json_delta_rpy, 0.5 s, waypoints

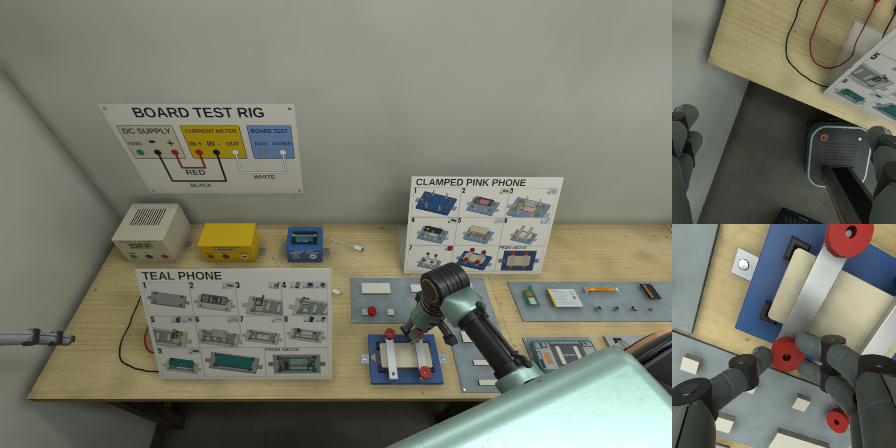R 348 -331 58, 0 0 -100, -13 99 0, 17, tips 0 -17 146, 12 17 146, -12 17 147. L 467 408 309, 17 0 -98, 0 -100 0, 126, tips 0 75 145, 12 -74 147, -12 -74 147. Base. Head -20 49. Camera 127 -26 833, 61 -22 -76, -34 -94 0

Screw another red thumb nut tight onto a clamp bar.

{"right": {"position": {"x": -2.2, "y": 1.2, "z": 0.2}, "rotation": {"roll": -0.1, "pitch": 0.0, "yaw": -65.8}, "grip": 0.02, "thumb": {"thumb_x": 0.0, "thumb_y": 14.2, "thumb_z": -5.5}, "index": {"index_x": 0.0, "index_y": -9.0, "index_z": -3.3}, "middle": {"middle_x": 0.0, "middle_y": -11.5, "middle_z": -4.3}}, "left": {"position": {"x": -0.3, "y": 0.2, "z": 0.1}, "rotation": {"roll": -0.1, "pitch": 0.0, "yaw": 0.0}}, "base": {"forward": 0.0, "left": -0.2, "turn_left": 0.0}, "head": {"pan": 0.1, "tilt": 0.1}}
